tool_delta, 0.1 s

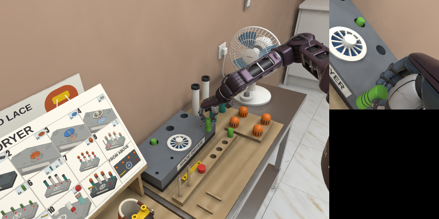R 130 647 839, 1 100 0, -92 1 39, 17, tips 13 25 104, 20 55 105, 5 55 105, -8 35 48, -18 34 44. Base. Camera 794, -4 57 82, 100 8 0

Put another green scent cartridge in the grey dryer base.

R508553492500500506485t501514496i499492498m500493497r499501499l500501499 B500500500
